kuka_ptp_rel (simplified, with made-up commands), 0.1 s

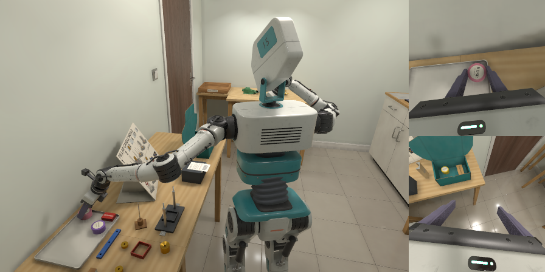R joints 75 41 -48 111 79 -90 17, 513 -110 293, 40 40 -82, 71 -71 0, 128. L joints 101 139 -113 78 73 -39 20, 9 852 37, 18 54 -82, 95 -31 0, 55. Torso joints 366. Base. Camera -926 415 810, 90 -11 -42, -12 -99 -1

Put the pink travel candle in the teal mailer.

R: PTP_REL {A1 0.06, A2 -0.09, A3 -0.04, A4 -0.02, A5 -0.04, A6 -0.04, A7 0.06}
L: PTP_REL {A1 -1.46, A2 0.30, A3 2.01, A4 0.88, A5 0.89, A6 -1.26, A7 -0.17}
L: GRIP(46.9)
